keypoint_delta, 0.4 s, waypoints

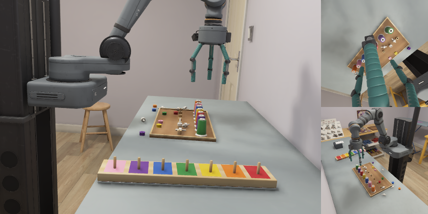R 189 144 1135, 0 100 0, -19 0 -98, 113. Base. Camera 335, 1 22 98, 100 -5 0

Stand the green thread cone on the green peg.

R475550414509500437492500564 B500500500
